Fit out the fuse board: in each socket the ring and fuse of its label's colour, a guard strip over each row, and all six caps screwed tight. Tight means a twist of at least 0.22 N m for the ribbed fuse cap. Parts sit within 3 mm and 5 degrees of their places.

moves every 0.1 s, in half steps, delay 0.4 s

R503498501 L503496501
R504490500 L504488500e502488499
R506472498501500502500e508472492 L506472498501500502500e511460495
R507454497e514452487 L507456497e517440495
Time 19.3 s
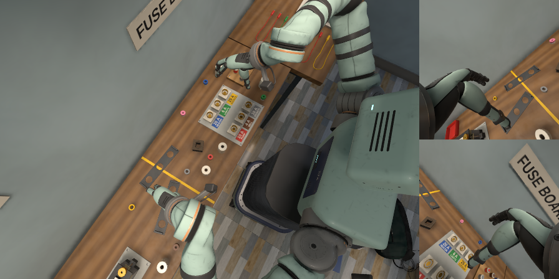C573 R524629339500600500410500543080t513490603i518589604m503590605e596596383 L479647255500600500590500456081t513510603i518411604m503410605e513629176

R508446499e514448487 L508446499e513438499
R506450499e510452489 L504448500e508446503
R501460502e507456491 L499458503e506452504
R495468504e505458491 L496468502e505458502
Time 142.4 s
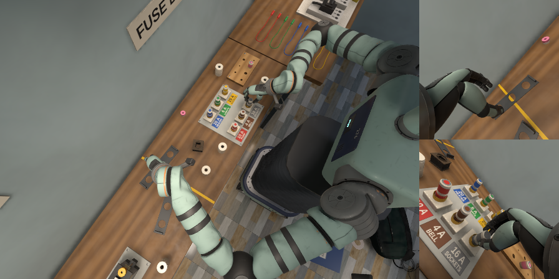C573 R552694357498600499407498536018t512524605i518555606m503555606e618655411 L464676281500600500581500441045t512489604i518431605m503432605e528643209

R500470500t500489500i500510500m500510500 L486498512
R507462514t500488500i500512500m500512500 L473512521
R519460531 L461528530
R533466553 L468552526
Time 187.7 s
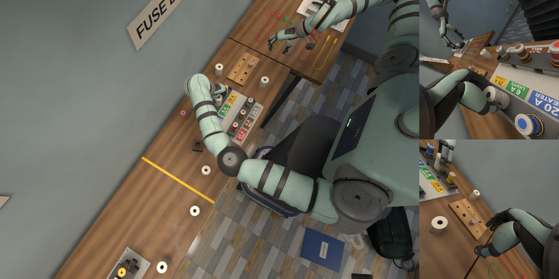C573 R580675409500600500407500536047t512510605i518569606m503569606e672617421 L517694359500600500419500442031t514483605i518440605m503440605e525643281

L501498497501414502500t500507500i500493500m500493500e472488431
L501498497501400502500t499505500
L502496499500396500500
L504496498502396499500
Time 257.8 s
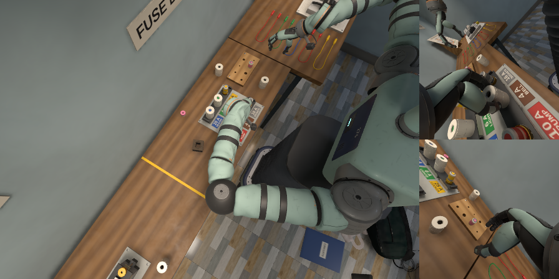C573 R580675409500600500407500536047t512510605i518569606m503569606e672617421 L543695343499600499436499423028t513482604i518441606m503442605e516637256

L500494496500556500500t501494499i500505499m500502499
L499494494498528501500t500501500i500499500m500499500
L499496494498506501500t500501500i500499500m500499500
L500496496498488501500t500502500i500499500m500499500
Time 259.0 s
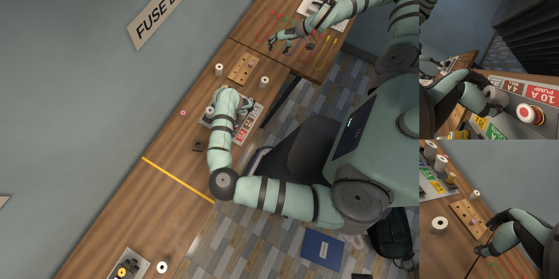C573 R580675408500600500407500536047t512510605i518569606m503569606e672617421 L543695343499600499430498429046t513490604i518431605m504431605e517638259

L502498499502398499500
L498496501503392501500
L498496501501390502500
L498496501501390502500t500498500i500502500m500501500
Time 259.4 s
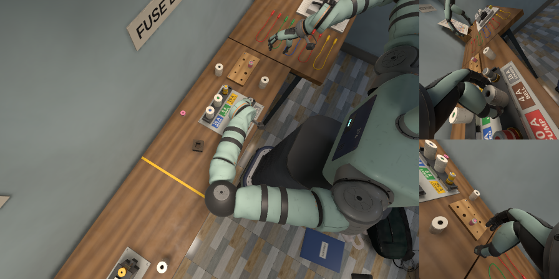C573 R580675408500600499407500536047t512510605i518569606m503569606e672617421 L544695343500600498501498400047t513490604i518431605m503431605e516636252

L498496501499398503500t500494500i500505500m500505500
L500498500497410504500i500505500
L501496497497438504500i500505500m500505500
L501496497499468503500t500496500i500504500m500505500
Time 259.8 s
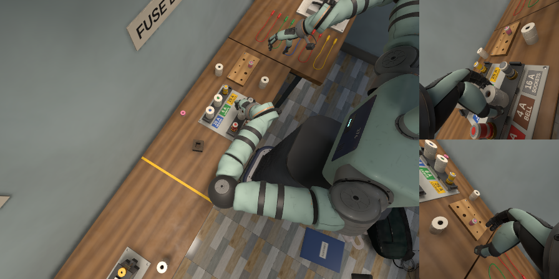C573 R580675408500600500407500536047t512510605i518569606m503569606e672617421 L543695343502600500567499426046t513490604i518432605m503431605e519644262

L498498496499486503500i500504500m500504500
L498498496t500496500i500504500m500504500
Lt500501500i500504500m500504500
Li500499500m500504500
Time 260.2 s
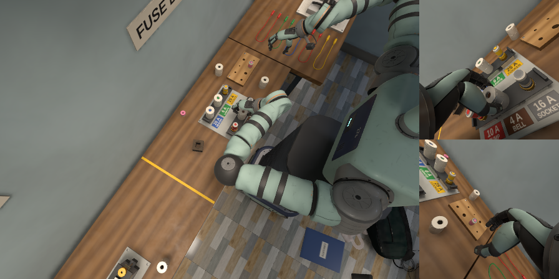C573 R580675409500600500407500536047t512510605i518569606m503569606e672617421 L543695343500600500594500466034t513485604i518438605m503438605e522644274

Lt500498500i499501500m500500501
L503498496500506500500t501487498i499506499m500502499
L503496496500514500500t502477495i499513497m500505498
L501498497500534500500t502474493i500516496m500507497
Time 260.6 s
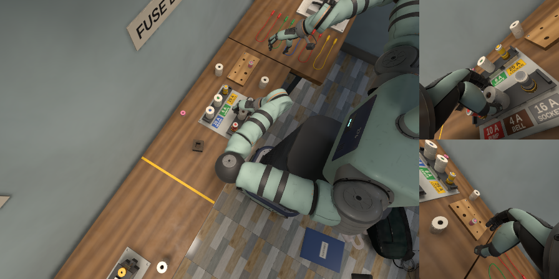C573 R580675408500600500407500536047t512510605i518569606m503569606e672617421 L543695343500600500594500467032t513486604i518440605m503441605e522643275

L501498497502560499500t501476493m500507497
L501498497501582497500t502475492i500517495m501508497
L501498497500600500500t502476493
L503498496500608500500
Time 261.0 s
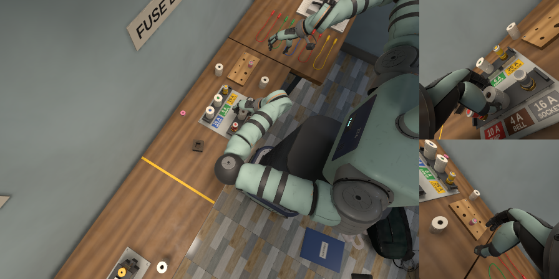C573 R580675408500600500407500536047t512510605i518569606m503569606e672617421 L543695343500600500586500449029t513482604i518441605m503442605e522645271

L503498496499610498500e484462448
L502498495501608497500
L502498495501604497500
L500498496502602499500
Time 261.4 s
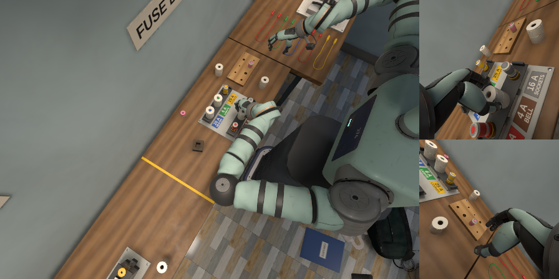C573 R580675408500600500407500536047t512510605i518569606m503569606e672617421 L543695343500600499538499407028t513482604i519441605m504442605e518644256

L500498496502602499500
L500498496499606498500
L500498496499608498500
L500496496501602497500
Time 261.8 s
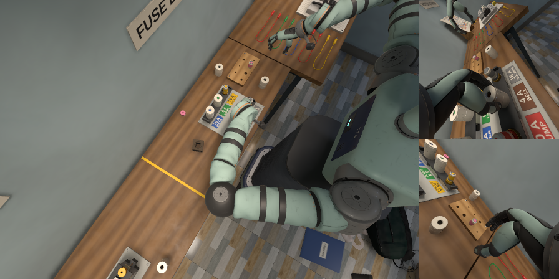C573 R580675409500600500407500536047t512510605i518569606m503569606e672617421 L543695343499600499459499409028t513482604i519441605m504441605e516636253

L500496496499594498500
L500496496498568501500
L501496493500538500500
L501496493500518500500t497477493i499519494m500508498
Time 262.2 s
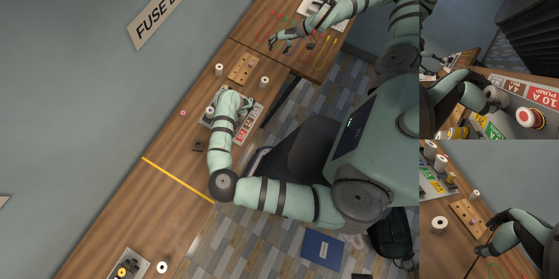C573 R580675409500600500407500536047t512510605i518569606m503569606e672617421 L543695343500600501404500473028t514481604i519440606m504441605e519640265

hold
Lt494477493
hold
hold
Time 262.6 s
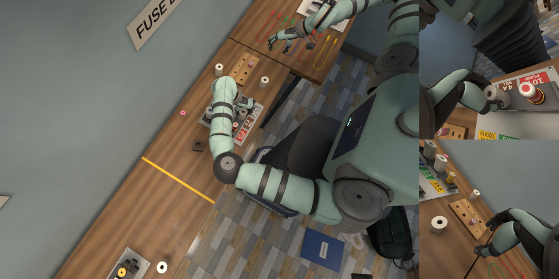C573 R580675409500600499407500536047t512510605i518569606m503569606e672617421 L543695344501600501400501498027t518481604i518440606m503443605e521640274

Lt496484496i500514497m501505499
L501496493498502501500t498495499i500504499m500501499
Lt500501500i500499500m500499500
Lt500501500i500499500m500499500
Lt500502500i500499500m500498500
L500496496t500502500i500498500m500498500
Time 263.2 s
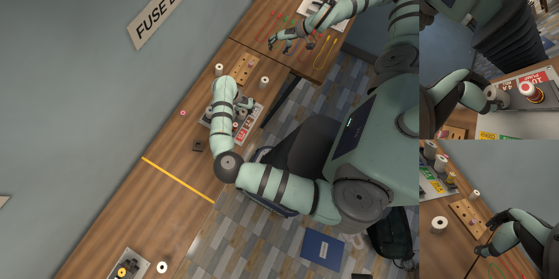C573 R580675409500600500407500536047t512510605i518569606m503569606e672617421 L543695343500600500400500499029t518482605i517439606m502442605e521640274

Lt499506500i500495500m501493500
L502486499t497507500i501492499m501491499
L502470499t496501500i501500500m501497500
L498450492500490500500t497503500i501497500m501496500
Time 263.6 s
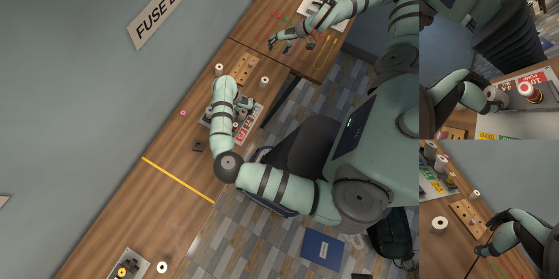C573 R580675408500600500407500536047t512510605i518569606m503569606e672617421 L543695343500600500400500500033t518483605i517436606m502439606e521640274

L492432481500480500500t498502500i500499500
L481442456500472500500i500498500m500498500
L468464431500466500500e476474408
L459482415501464497500t499501500e482482394
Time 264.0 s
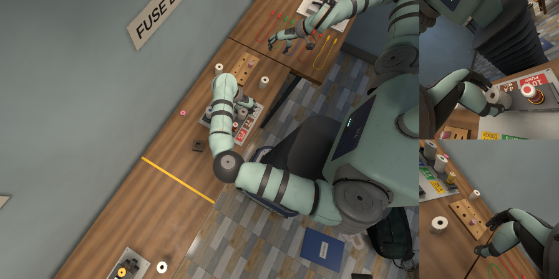C573 R580675409500600499407500536047t512510605i518569606m503569606e672617421 L543689343500600500400500496043t514488605i518432606m503433605e520636273

L455494411499464498500
L454498409500464500500
L455498411500464500500
L457498410499464498500
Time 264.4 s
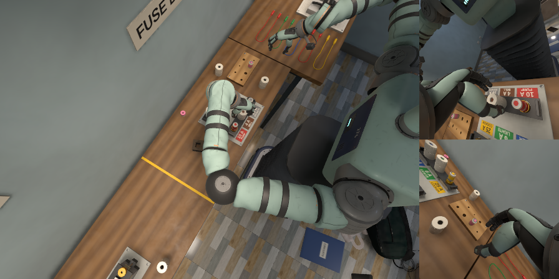C573 R580675408500600500407500536047t512510605i518569606m503569606e672617421 L536680330500600500404500472047t514490605i518430606m503431605e515630254

L457498410499464498500
L455498411500464500500
L455498411498464501500
L455498411498464501500e540468422
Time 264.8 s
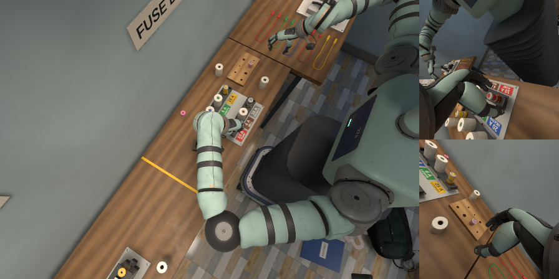C573 R580675408500600500407500536047t512510605i518569606m503569606e672617421 L526680310500600501415500447047t513491605i518430606m503431605e517628229

L455498411499464498500e542468430
L458498412499464498500e544466438
L458498412500464500500
L455496411498464501500
